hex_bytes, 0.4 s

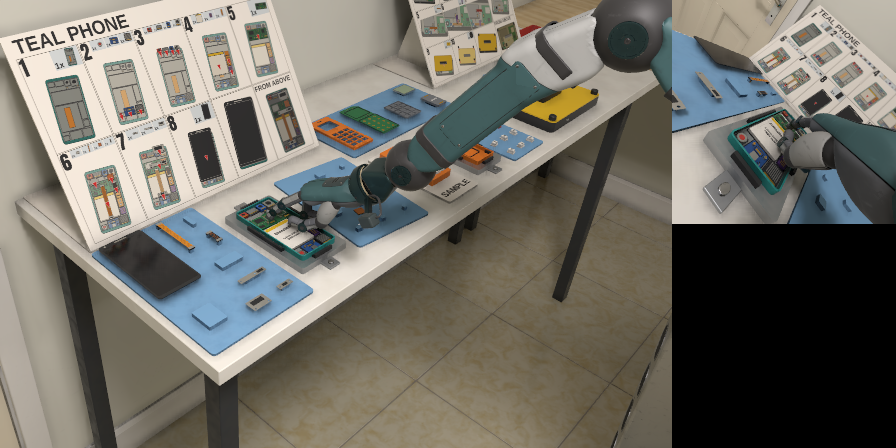R 4 704 954, -18 98 9, -86 -20 48, 0, tips 33 78 95, 28 121 116, 6 41 64. Base. Camera 1507, 4 58 81, 100 -7 0

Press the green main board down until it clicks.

80089E6C4800800800FFF80080080080C7B8813800800800800800800
